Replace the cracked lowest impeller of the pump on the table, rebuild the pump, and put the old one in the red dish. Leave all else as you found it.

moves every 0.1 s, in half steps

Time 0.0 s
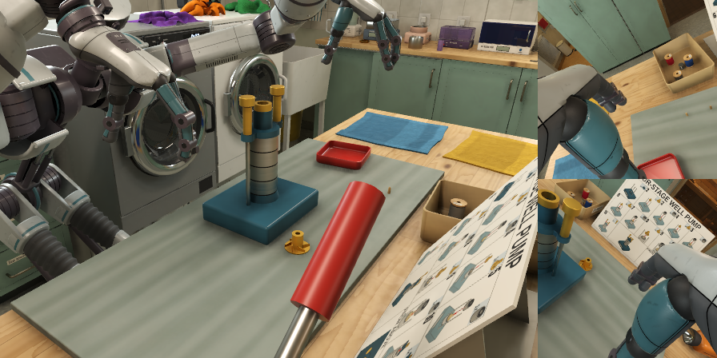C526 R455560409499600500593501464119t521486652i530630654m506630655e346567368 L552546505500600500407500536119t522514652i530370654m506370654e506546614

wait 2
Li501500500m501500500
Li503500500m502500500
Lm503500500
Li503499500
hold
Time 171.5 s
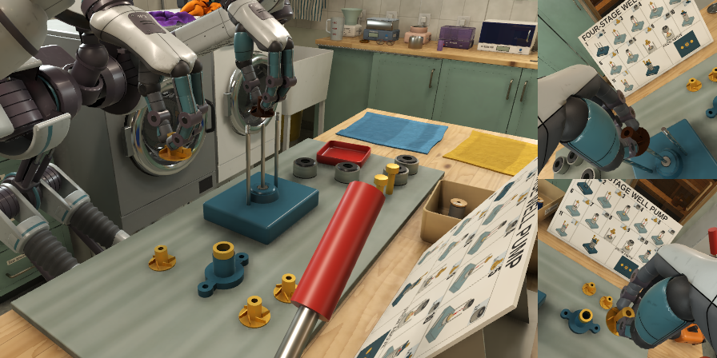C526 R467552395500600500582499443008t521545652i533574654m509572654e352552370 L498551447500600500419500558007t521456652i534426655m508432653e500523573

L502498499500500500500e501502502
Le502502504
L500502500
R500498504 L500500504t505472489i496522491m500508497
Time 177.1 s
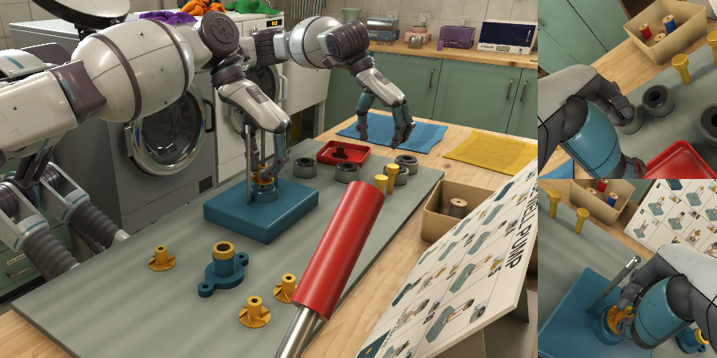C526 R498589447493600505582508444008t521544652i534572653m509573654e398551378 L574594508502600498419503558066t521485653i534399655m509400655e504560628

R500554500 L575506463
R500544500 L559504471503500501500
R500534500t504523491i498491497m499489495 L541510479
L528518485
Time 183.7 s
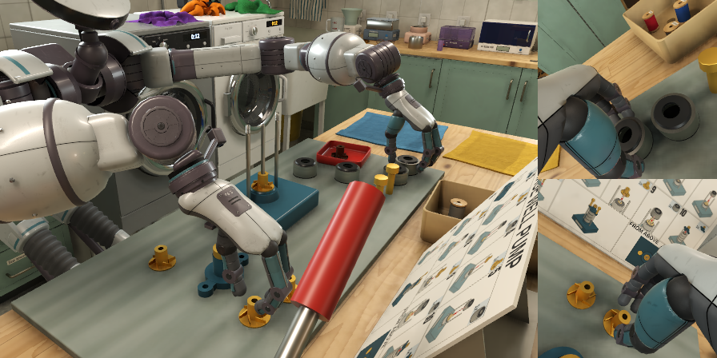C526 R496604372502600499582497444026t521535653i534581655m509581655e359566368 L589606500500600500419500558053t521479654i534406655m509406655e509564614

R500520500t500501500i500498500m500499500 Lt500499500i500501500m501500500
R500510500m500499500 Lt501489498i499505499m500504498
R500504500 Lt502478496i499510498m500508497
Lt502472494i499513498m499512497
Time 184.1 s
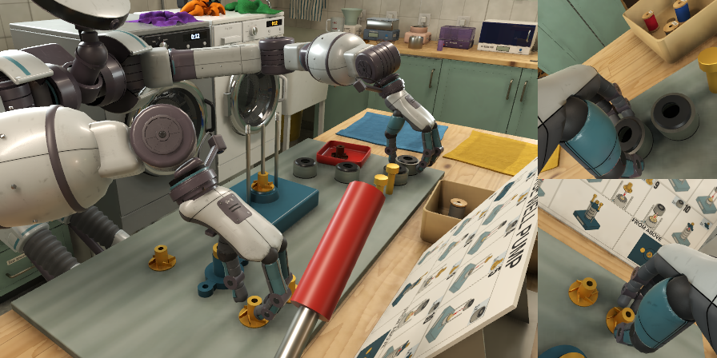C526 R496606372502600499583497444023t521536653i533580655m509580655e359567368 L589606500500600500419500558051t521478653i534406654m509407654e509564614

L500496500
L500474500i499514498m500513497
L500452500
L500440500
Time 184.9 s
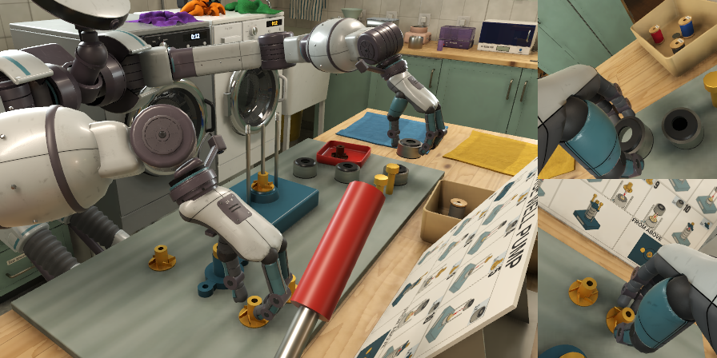C526 R496606372502600499583497444023t521536653i533580655m509580655e359567368 L589595500500600500419500558050t521477653i534407655m509408654e509560613

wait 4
L500498500
R498498501
hold
hold
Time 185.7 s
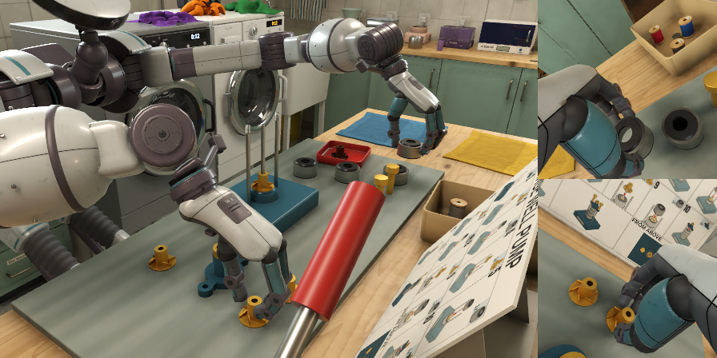C526 R496606372502600499583497444023t521536653i533580655m509580655e358567368 L589595500500600500419500558050t521477653i534407655m509407654e509560613

hold
R500502500t500502500i500498500m500498500 L482486489e499484498
Rt500505500i500494500m500495500 L460472476
Rt500505500m500495500 L439454462
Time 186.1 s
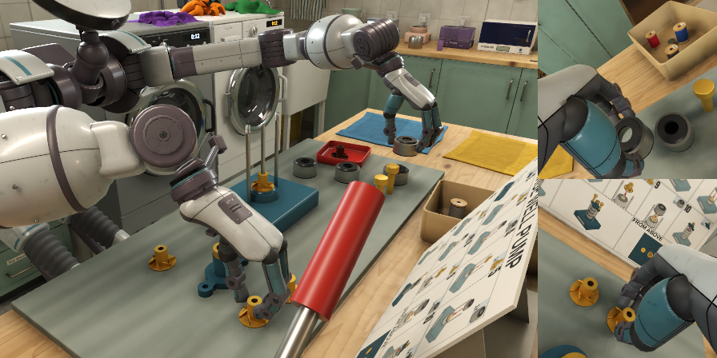C526 R496606372502600499583497444018t522539653i534577655m509577655e358567368 L584591498501600500419501558050t521477653i534407655m509407654e508558613

R497500499t500505500i500494500m500498500 L425450457
Rt500505500i500494500m500501500 L418442452501500502500e499466483
Rt500502500i500499500 L417444450e499462478
Rt500508497i499495498m500495498 L417442450e497458475
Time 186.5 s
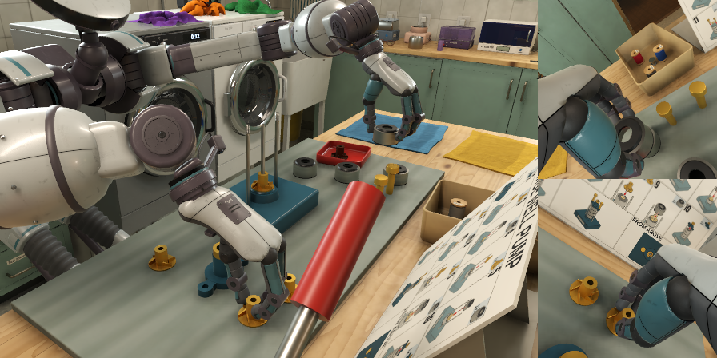C526 R496606372502600499583497444013t521542654i534573655m509577655e358567368 L568580488500600500418500558050t521477653i534407655m509408654e508552610

Rt502517494i498491496m499489496 L417442450e496458473
Rt503524491i498487495m499486495 L416442451
R500496500t502517494i498491497m499491497 L416444451
R500474500t502516494i498492497m500493497e503486501 L417442448
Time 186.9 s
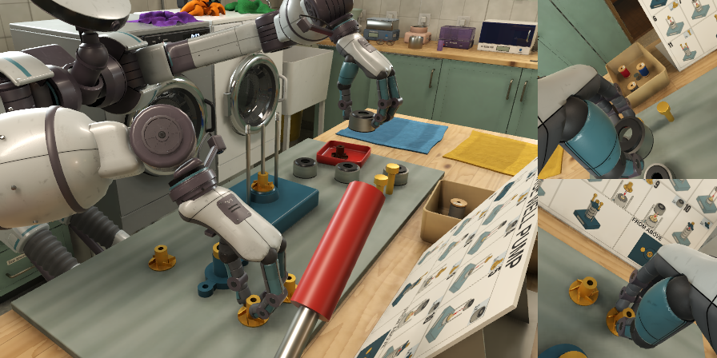C526 R496606372502600499583497444008t522544653i534572654m509574654e358567368 L551569478500600500418500558050t521477653i534407655m509408654e507544604

R500452500t502515495e503480501 L417442450
R500440500t502517495 L416440451
R498450501 L416444453501500502500
R501468502t502519493i498490496m499491496 L415446449e489456452
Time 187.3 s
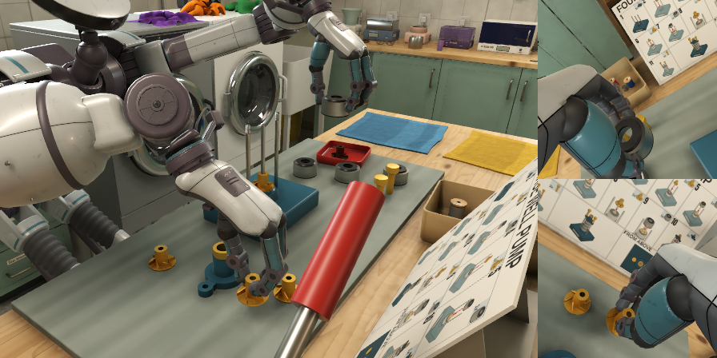C526 R496595372503600499582497444009t522544653i533572654m509574654e359564368 L534558468500600500418500558050t521477653i534407655m509408654e506536596

Rt502522492i498489496m499490496 L414452447e488458450
R500500500t502523491i498488495m499489495 L409462445e487460449
L408474443e487466444
L406486444e487472444
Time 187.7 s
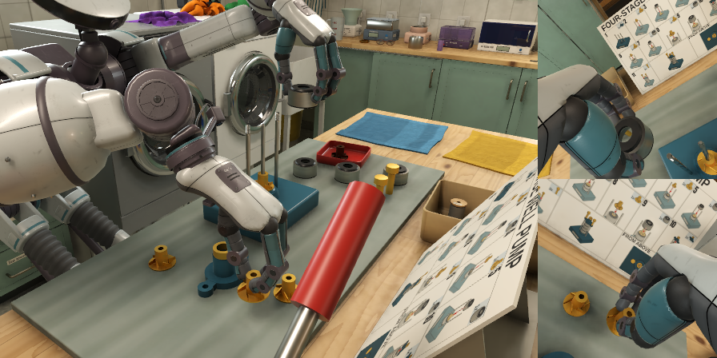C526 R496595372502600499583497444008t521545652i534572654m508574654e360563368 L516551457500600500418499558050t521477653i534407655m509408654e504528585

L410494447t503474494e487476444
L424498454e489482452
L439500464499500503500e491486460
L459508477e495494474
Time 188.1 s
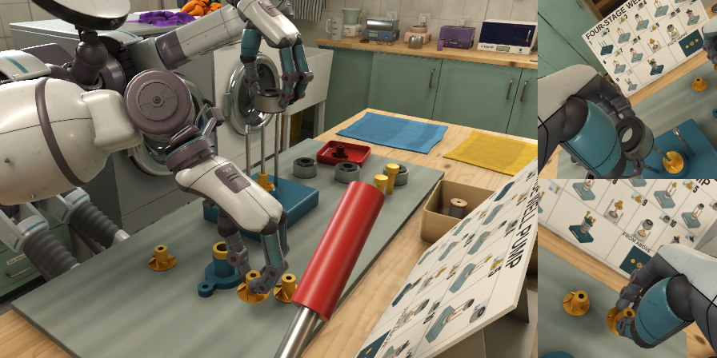C526 R496595372502600499582497444008t522545652i534572654m508574654e360563368 L501551448499600500418499558050t522477653i534407655m509408654e501524575

L474512486
L488510492
hold
L500500500
hold
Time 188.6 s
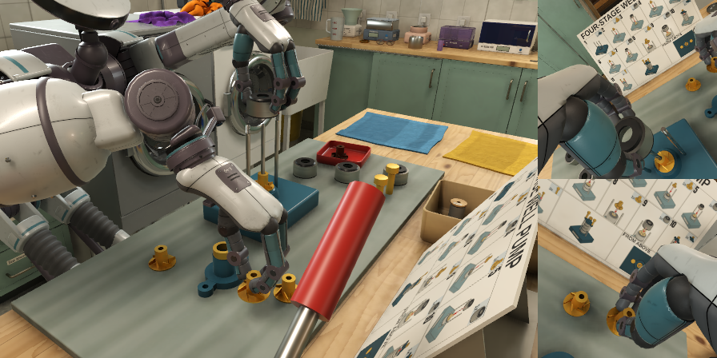C526 R496595372502600499583497444008t522545652i534572654m508574654e360563368 L499553446498600500418499558050t522477653i534407655m509408654e501524573

hold
L501524502500500496500
L502552504499500494500
L502578504e515534509
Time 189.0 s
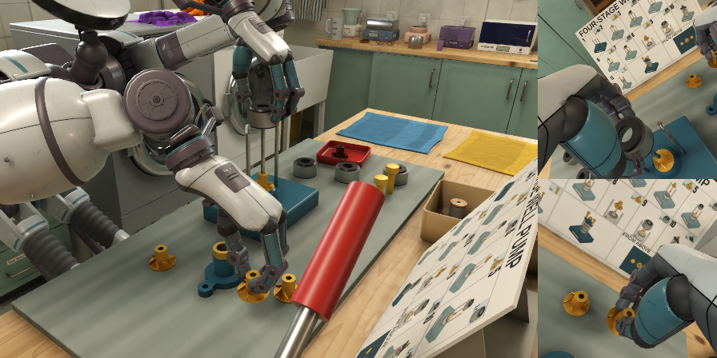C526 R496595372502600499582497444008t522545652i534572654m508574654e360563368 L499560447501600500419501558050t522477653i534407655m509408654e502526573

L503588501e515536509
L500594500e517542508
L500596500e517546503
L498590501e514542502
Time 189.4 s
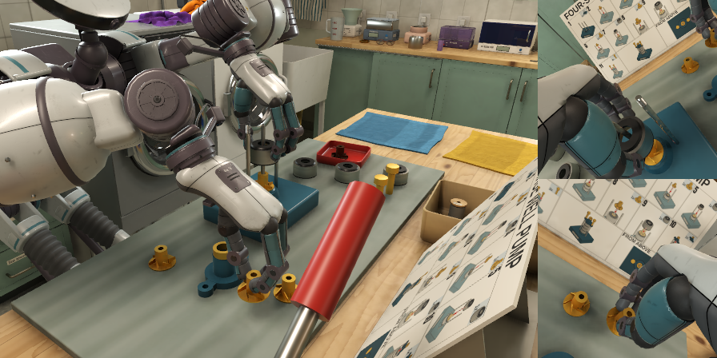C526 R496595372502600499583497444008t522545652i534572654m508574654e360563368 L499579447501600500418501558050t522477653i534407655m509408654e505534575

L498584501
L500564500
L500544500
L500528500
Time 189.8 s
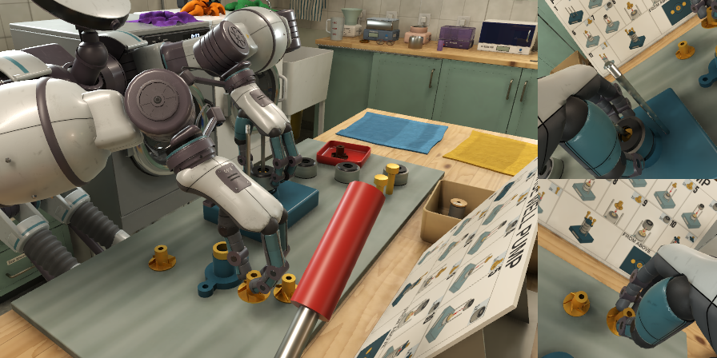C526 R496595372502600499583497444008t522545652i534572654m508574654e360564368 L499591447501600500419501558050t522477653i534407655m509408654e508541575

L499520503
L499516503
L502512504
hold
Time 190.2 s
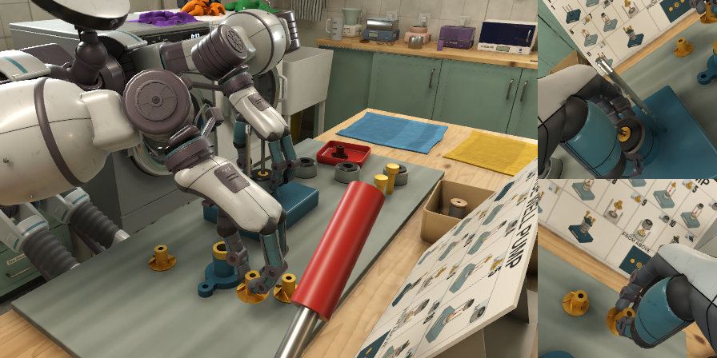C526 R495595372502600499582497444008t522545652i534572654m508574654e360564368 L499592446502600501419501558050t522477653i534406655m509407654e508542574

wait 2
Lt501487498i499507499m499507498
Lt499500500i500501500m500501500
Lt500501500i500499500m500499500
L504502505
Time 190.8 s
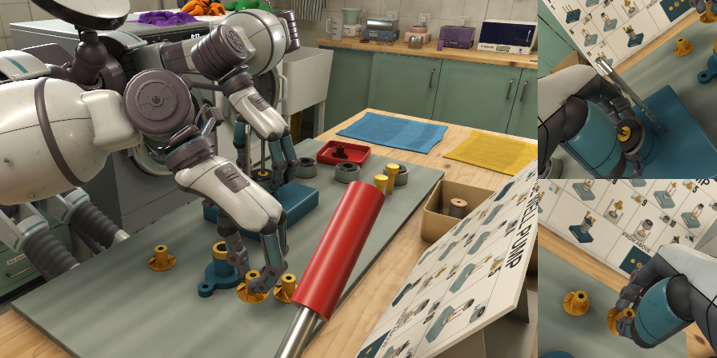C526 R496595372502600499583497444008t522545652i534572654m508574654e360564368 L499592446502600502419501558053t521479653i534406655m509407655e508542573

L504482505t501500500i500499500m500499500e500492513
L503456503i500499500m500499500e495476513
L502422504t500504500i500495500m500495500
R499496503 L499404503t500508500i500492500m500492500
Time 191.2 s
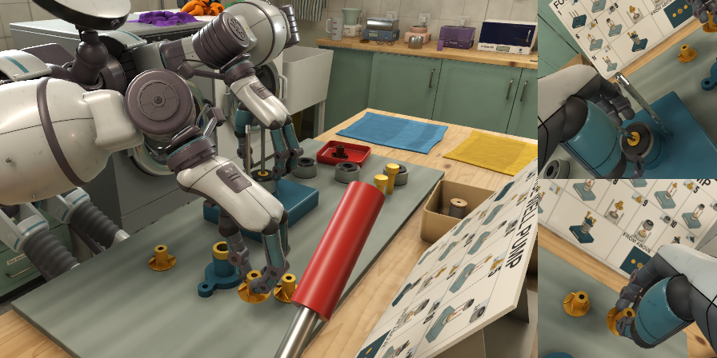C526 R496595372502600499583497444008t522545652i534572654m508574654e360563368 L499584447502600501418501558056t522480653i534403655m509404655e506538575

R499486512 L500394500t500510500i499490500m500490500e484450503
R500476524 L499394498t500507500i499494500
R501462539497500499500t501521492 L499398498
R501452550 L503408503
